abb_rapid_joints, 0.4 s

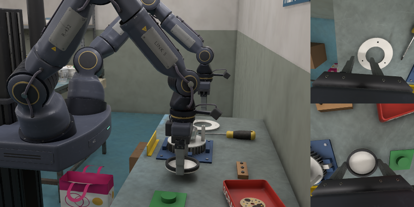R joints -7 41 -4 104 -28 40 28, 463 -169 41, 0 0 -100, -1 -100 0, 92. L joints 17 38 3 90 -28 49 2, 500 339 58, 0 0 -100, -1 -100 0, 47. Torso joints 505. Base. Camera 543 -1013 415, -17 95 -24, 98 18 0
T_ROB_R: MoveAbsJ [-7.4,41.3,-3.6,103.8,-28.1,39.8,27.5], vmax, fine, tool0;
T_ROB_R: g_MoveTo 91.8;
T_ROB_L: MoveAbsJ [17.1,38.1,2.6,90.3,-28.0,49.4,2.4], vmax, fine, tool0;
T_ROB_L: g_MoveTo 47.0;
Set_torso [504.7];
Set_base [0.0,0.0,0.0];

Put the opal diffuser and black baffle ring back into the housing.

T_ROB_R: MoveAbsJ [-8.2,37.7,-2.6,103.4,-26.9,44.1,26.7], vmax, fine, tool0;
T_ROB_R: g_MoveTo 87.1;
